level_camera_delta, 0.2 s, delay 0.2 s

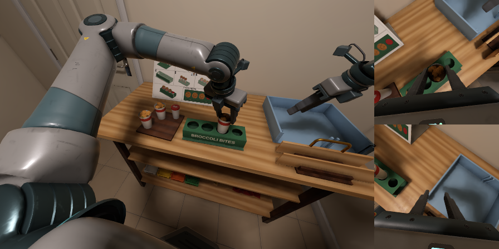R 437 301 406, -11 90 41, 97 0 26, 50. L 161 337 406, 30 91 30, 71 0 -70, 57. Camera 459, 0 68 73, 100 0 0

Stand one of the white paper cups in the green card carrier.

R500500500500500500500 L499543501500500500496
